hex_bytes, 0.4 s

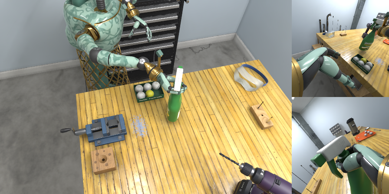R 160 702 535, 98 20 -6, -6 0 -100, 0, tips 12 35 102, 16 42 102, 5 39 104. L -28 768 909, -17 61 -77, -99 -11 13, 81, tips 13 10 103, 18 -89 104, 3 -89 105. Camera 936, 1 82 57, 100 -1 0

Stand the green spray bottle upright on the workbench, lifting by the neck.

7C57F984B8077E0804FF38008008008008008008008008007FB7F07FB8028007FE000800800800800800800800800800
